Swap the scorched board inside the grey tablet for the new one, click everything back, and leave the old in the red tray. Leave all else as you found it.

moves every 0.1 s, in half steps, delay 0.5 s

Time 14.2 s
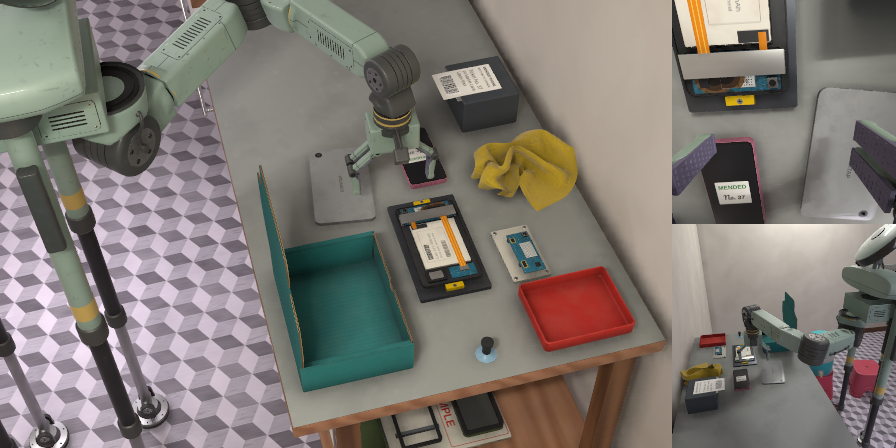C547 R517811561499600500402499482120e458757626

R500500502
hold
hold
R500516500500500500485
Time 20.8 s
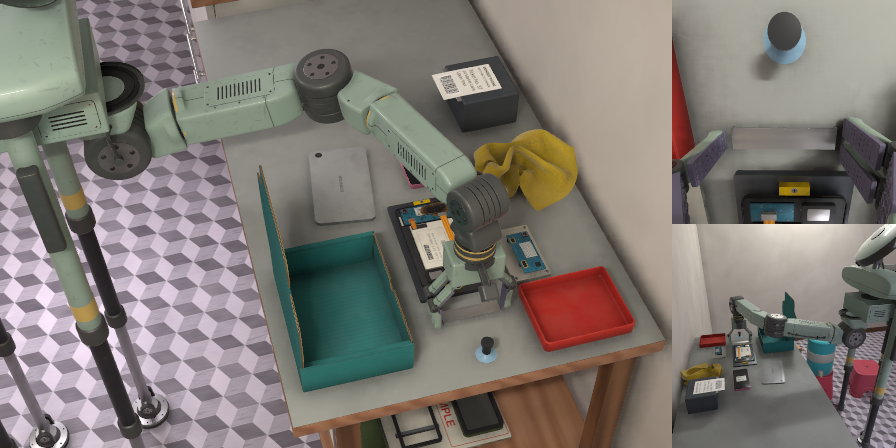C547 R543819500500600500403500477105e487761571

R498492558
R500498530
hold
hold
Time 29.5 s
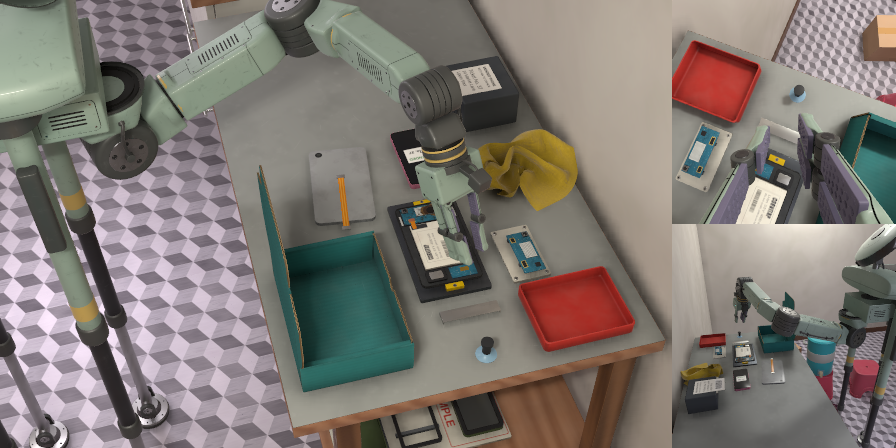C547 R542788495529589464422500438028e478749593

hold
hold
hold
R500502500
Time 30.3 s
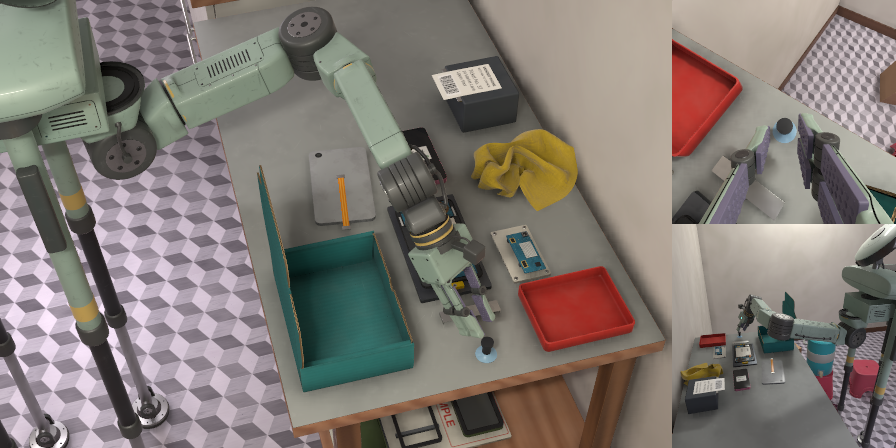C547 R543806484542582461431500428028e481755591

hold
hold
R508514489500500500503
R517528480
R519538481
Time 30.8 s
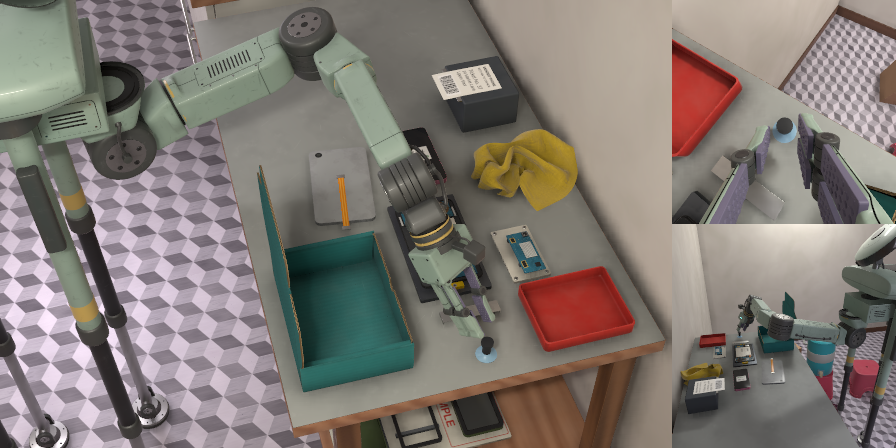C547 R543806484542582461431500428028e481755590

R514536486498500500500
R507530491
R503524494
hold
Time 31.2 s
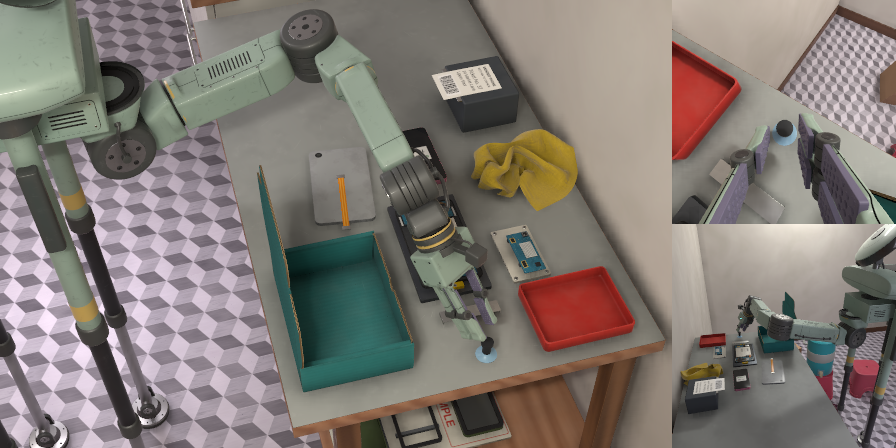C547 R546810481541582461431500428031e482757588

R500504500
hold
hold
hold
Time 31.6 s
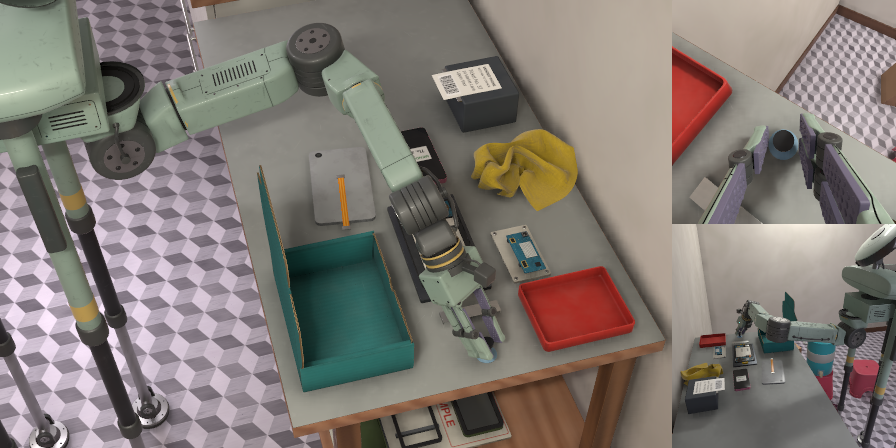C547 R547816479541582460431500428031e484760586

hold
R500498500
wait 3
R500500500500500500469
hold
hold
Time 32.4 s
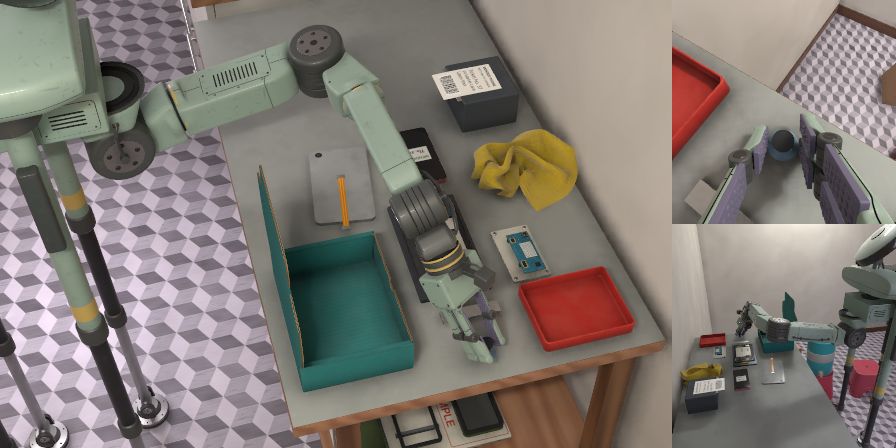C547 R547816479542582460431500428031e484761586

hold
hold
hold
hold
hold
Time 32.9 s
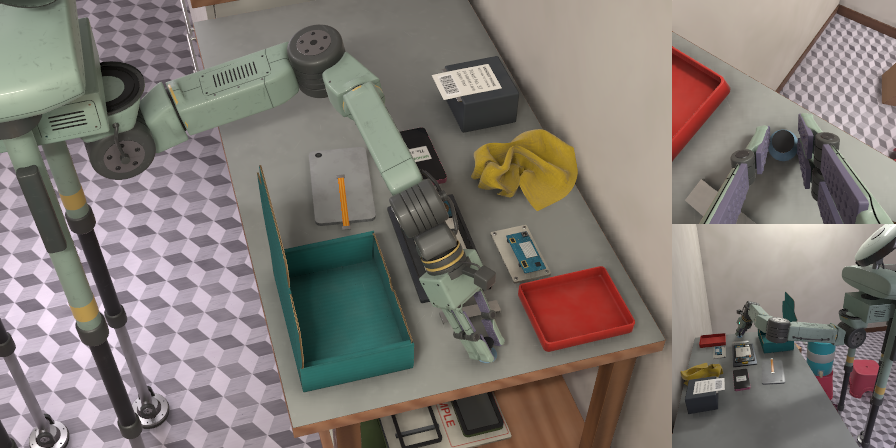C547 R547816479542582460431500428018e484760586

R500494500
R500486500
R494476515500498500500
R484470540500496500500
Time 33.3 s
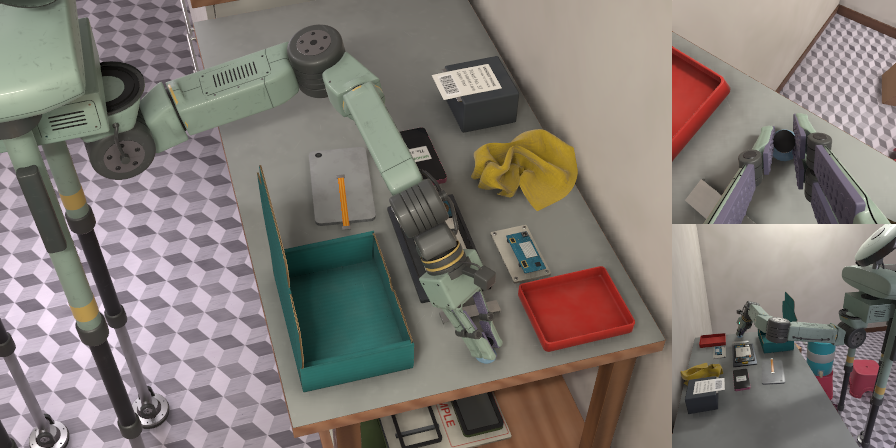C547 R547816479542582460431500428017e484760586

R474468567500490502500
R467472588499484504500
R464478598501480504500
R463482602501478504500
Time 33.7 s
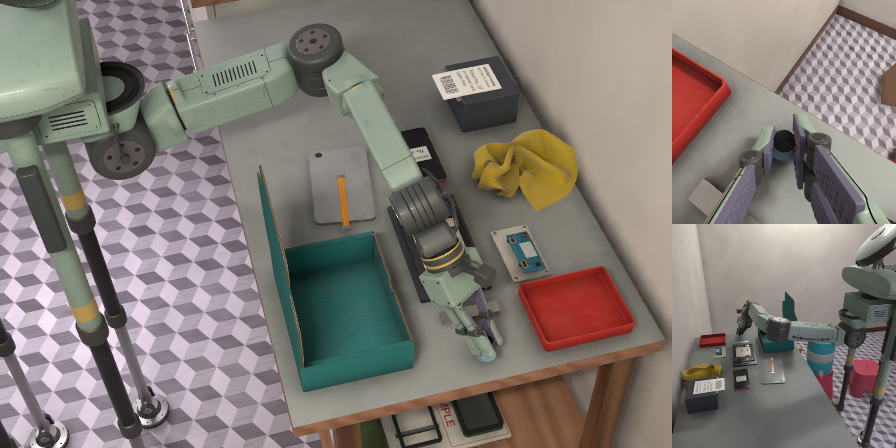C547 R547813480542582460431500427017e483759587

R461484601499478504500
R461486603499478504500
R461488605499478504500
R463490604501478504500
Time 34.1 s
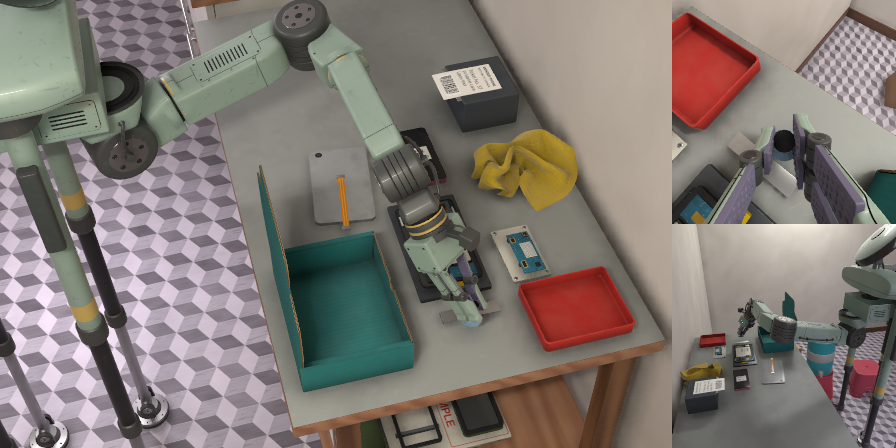C547 R539807500545582466441499419017e476753602

R464492594501480504500
R468492582500482502500
R477494561500486502500
R490498529
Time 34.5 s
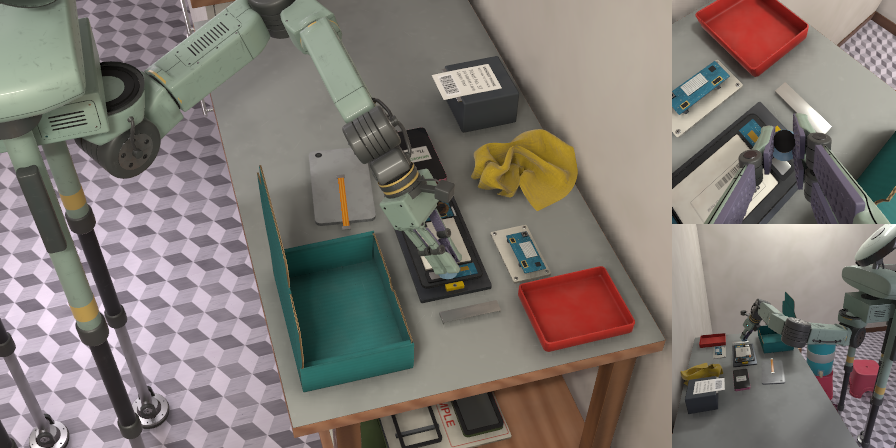C547 R532804519548583471453497412017e463749618

R499500506
hold
hold
R517510494502500498500
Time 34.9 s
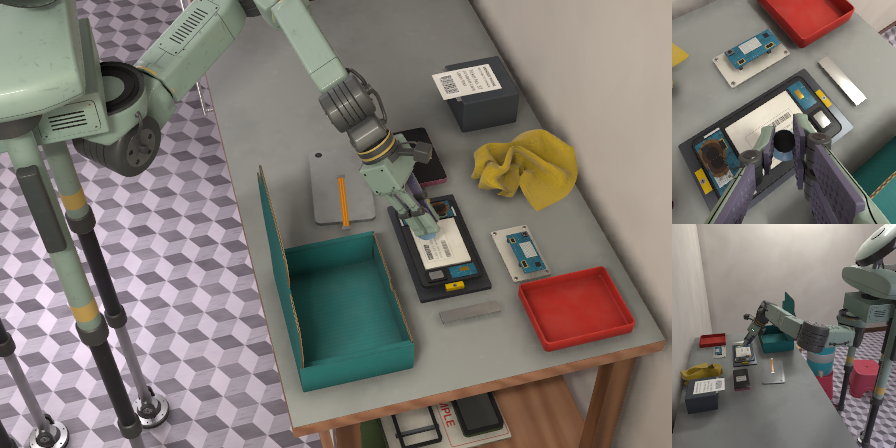C547 R525802536550583477464496407017e451747629

R532520488505500497500
R536530487505500495500
R528532490
R517528496503500496500
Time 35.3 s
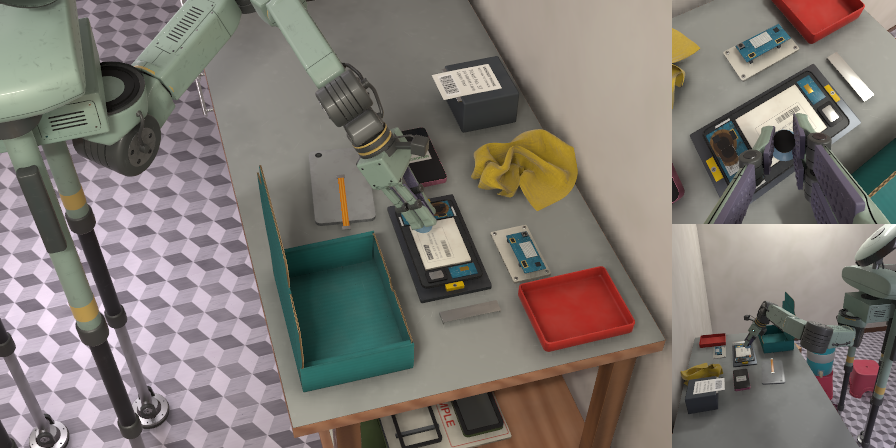C547 R526802536550584478465496406017e450747629

R508522499
R502520498
R500518498
R500512500
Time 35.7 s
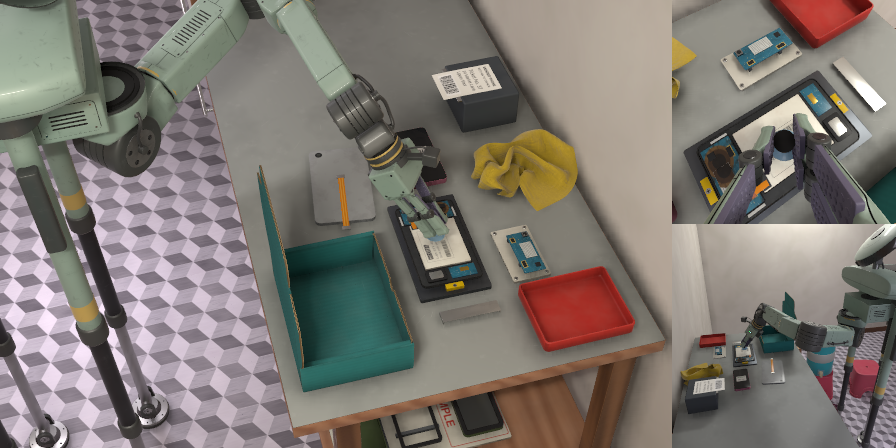C547 R532808534552583480465500406017e456748625

hold
R500504500
R500498500
R500494500500498500500
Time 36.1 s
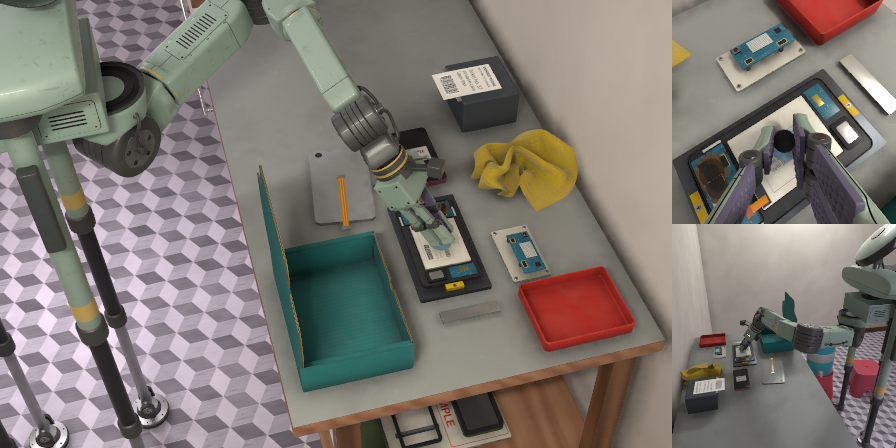C547 R533811534553582481465501406017e457750624

R500490500
R500490498502500498500
hold
hold
R498496500502500498500
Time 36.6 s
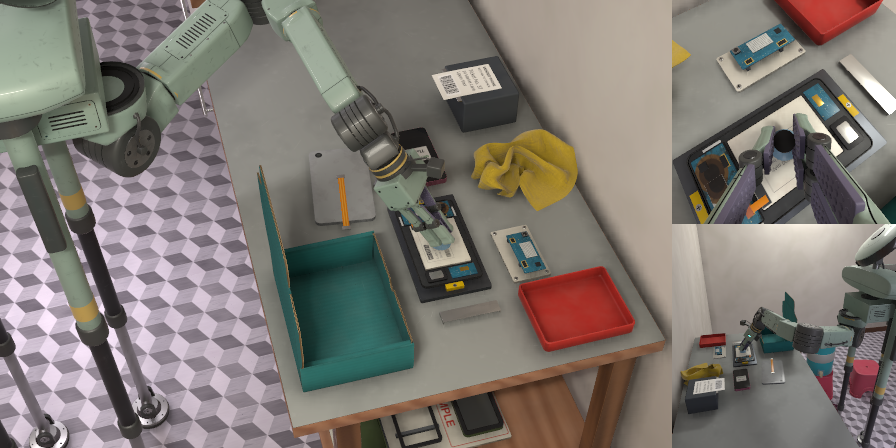C547 R533811534553583481465501406017e457750624

R498500500
R498500500502500500500
hold
hold
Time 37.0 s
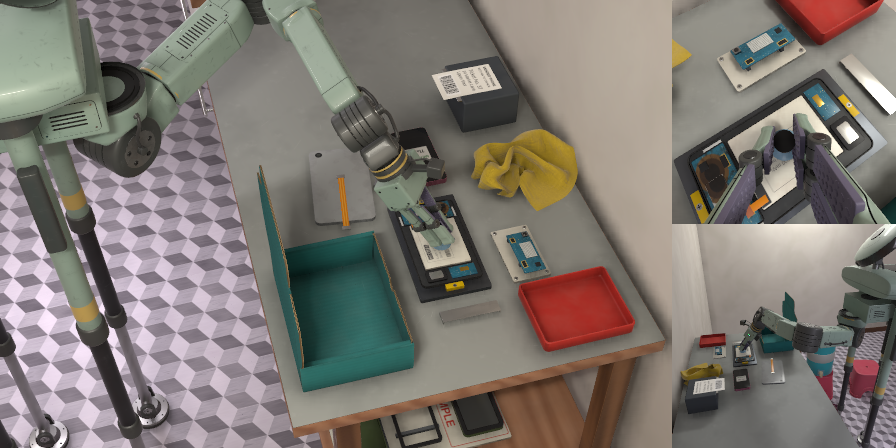C547 R533809534554582482465502406017e457749624

R500492500498500502500
R497480504496500501500
R490470527
R482466552498498500500
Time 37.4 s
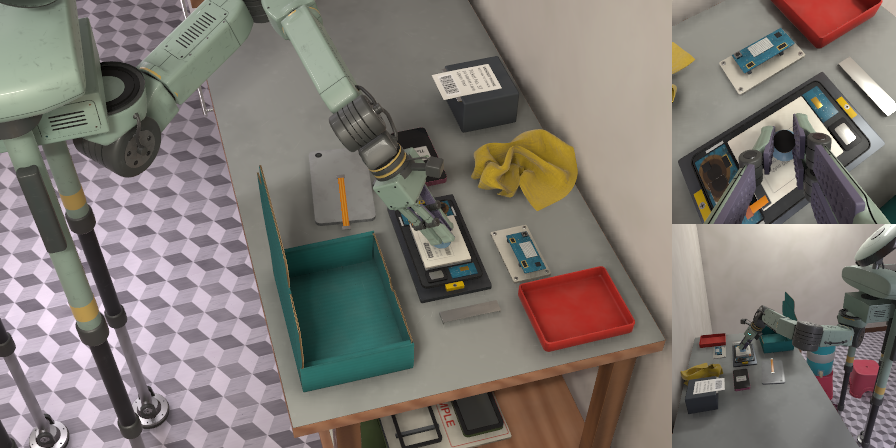C547 R533809534554582483465504406017e457748623

R474470579500494500500
R470474595500490502500
R467484600500490502500
R467490604500490500500
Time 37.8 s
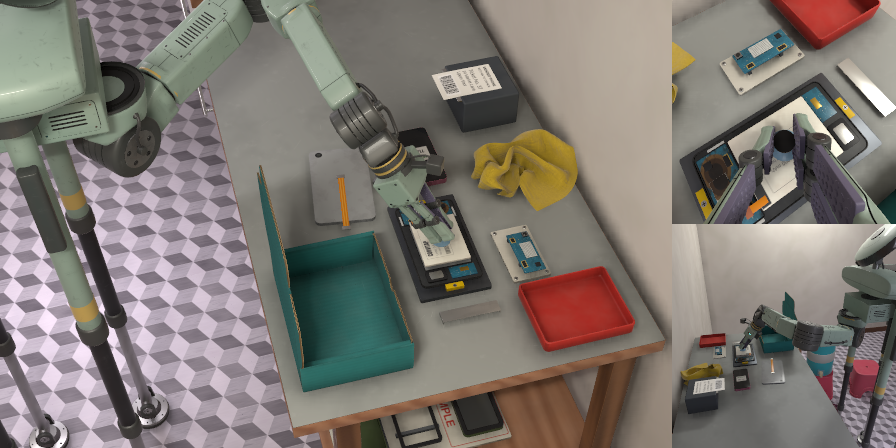C547 R532806536553583482465502406017e455747625

R467494604500490500500
R465496604500488500500
R465500604502488500500
R467502604502490500500
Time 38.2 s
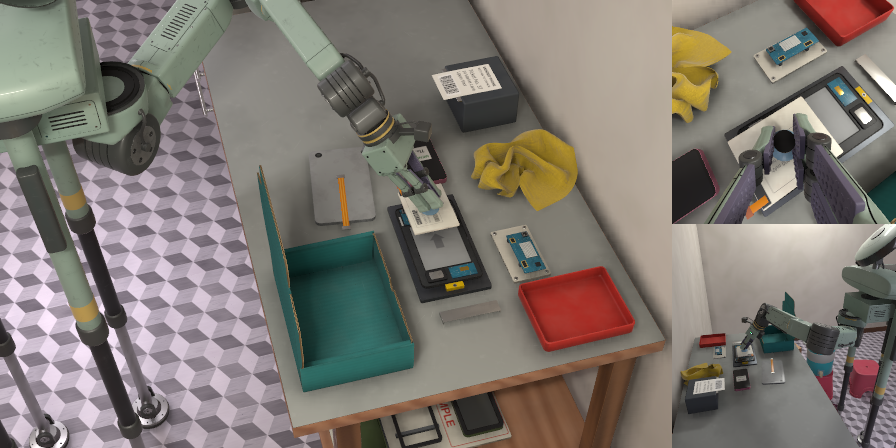C547 R527801551554583484470501405017e438747636

R467506604500490502500
R467510606500488502500
R467514604500488500500
R467520600502490500500
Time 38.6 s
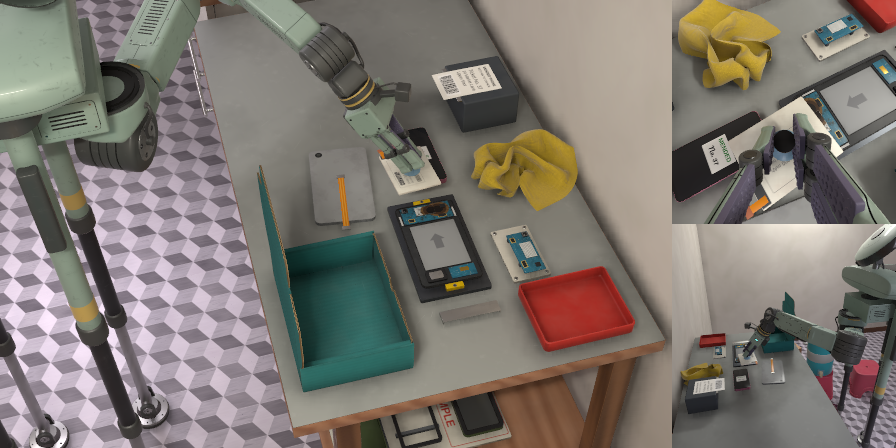C547 R519800573555582488477501403017e418750645

R465530602502490500500
R468536596500490500500
R475540577500492500500
R482540554
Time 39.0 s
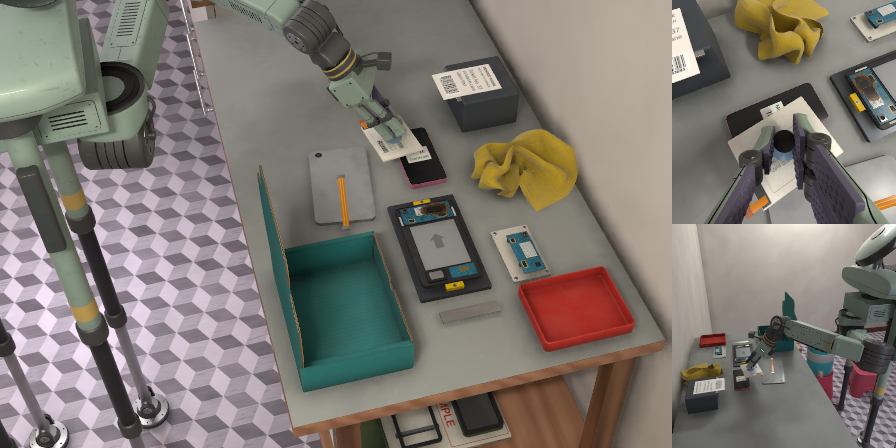C547 R513801595556583492484501401017e400755649

R489534533
R493526521
R497516510
R499510504502498500500
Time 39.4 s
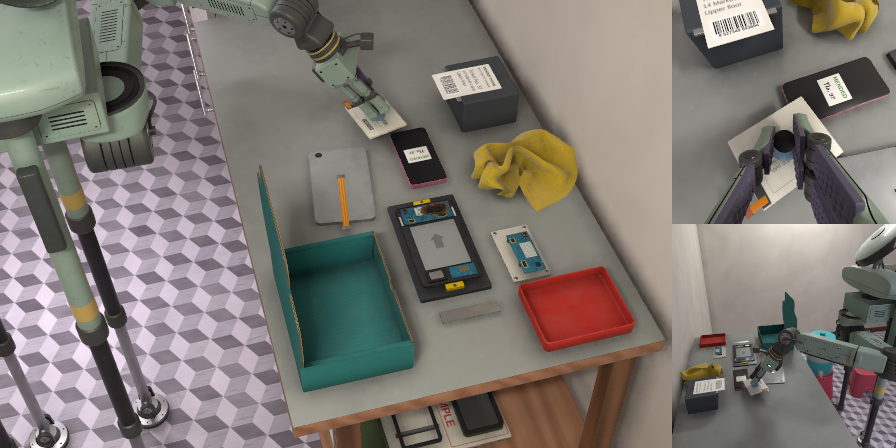C547 R505809617556582496492501400017e385763649

R498504498507498493500
R495504495512500486500
R493506495515500480500e469514493
R493508495515500478500e465518493
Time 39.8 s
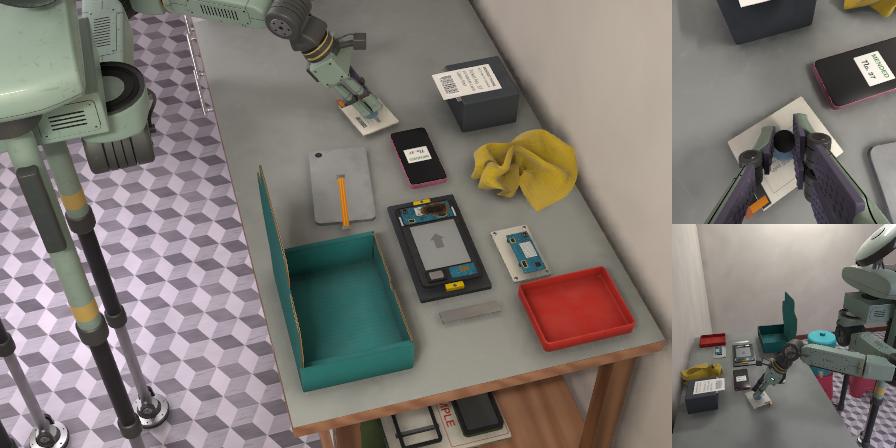C547 R504814622556583497492501400017e382766649

R493510493517500480500e468530495
R493510493515502482500e473534494
R495512495510502489500
hold
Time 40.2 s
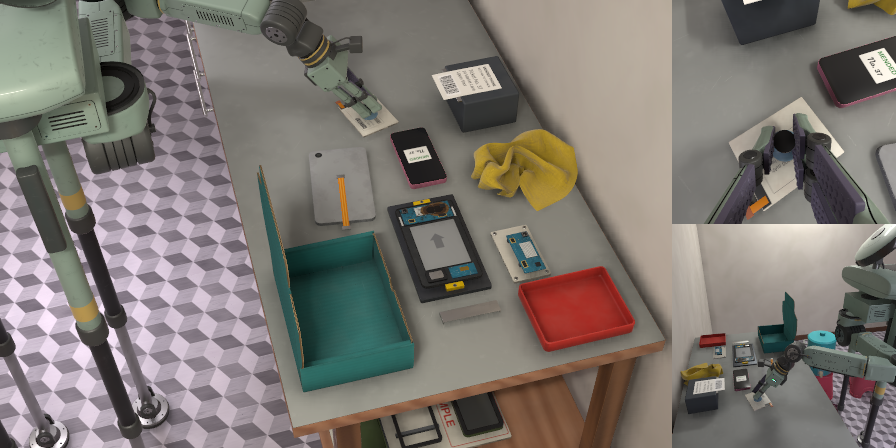C547 R503814622562578502493507401017e378768648

hold
R500504498500500502500
R500496498
R500484498
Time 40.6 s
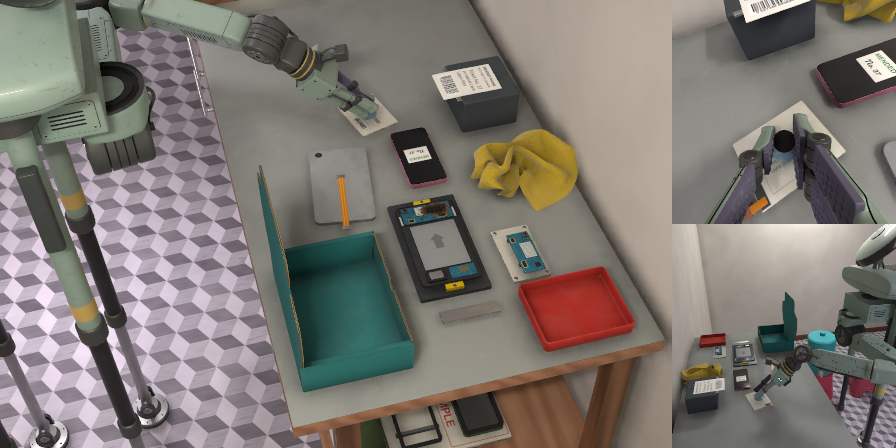C547 R502814621574566510495519402017e372773647

R503472494
R508470473500500502500
R516474448497500504500
R522478420495498505500
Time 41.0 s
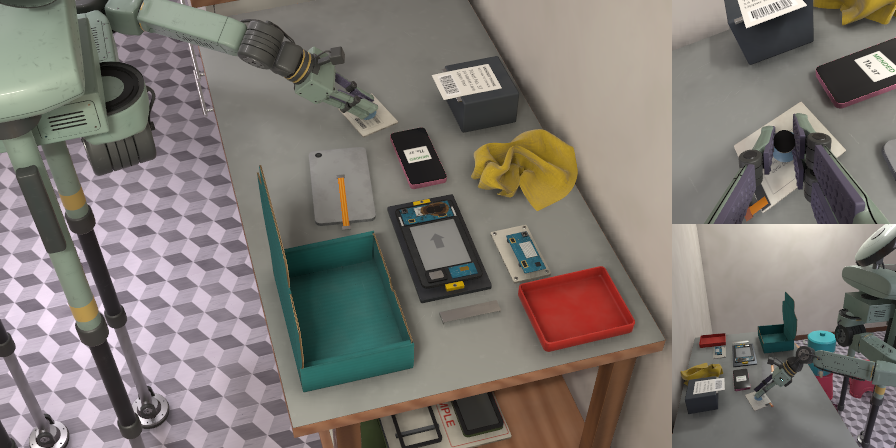C547 R501814621574567510495520402017e372773647

R525480409493498509500e591462513
R527484397492500511500e608456507
R527490399492500511500e611460500
R527492397492500511500
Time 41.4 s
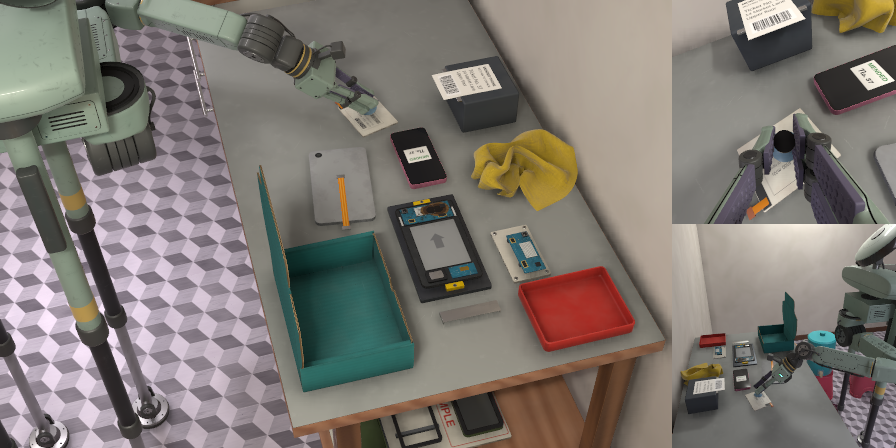C547 R503808615573568509495519402017e376768648

R527494399492500511500
R529494397490500511500
R529494397490500511500
R527494397492500511500
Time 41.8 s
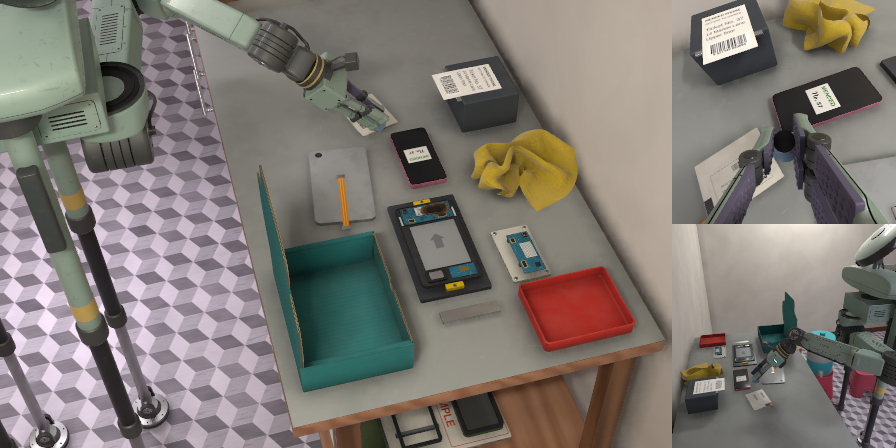C547 R508805598568573507494514401017e398760650

R526494401492500511500
R523496412493500509500
R518496430493500507500
R510498461
